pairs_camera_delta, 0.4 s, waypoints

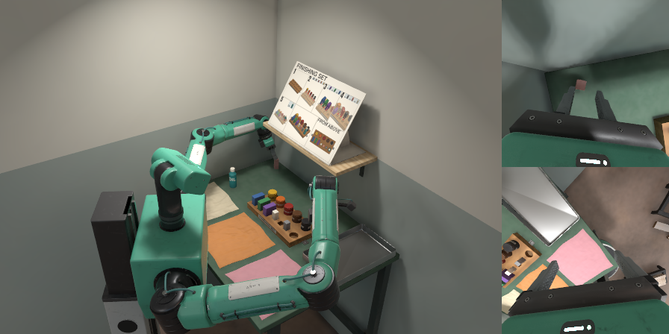R 236 239 1580, 1 84 54, 5 54 -84, 110. L 118 -62 2380, 35 75 56, 20 52 -83, 41. Base. Camera 1321, -1 -84 -54

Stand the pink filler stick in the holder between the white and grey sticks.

R: position x=+0 y=+0 z=+0 rotation rx=+0.1 ry=+0.0 rz=-0.1 | L: position x=+0 y=+3 z=+7 rotation rx=-0.1 ry=-0.2 rz=-0.1 | base forward=+1 left=+0 turn_left=+0.0
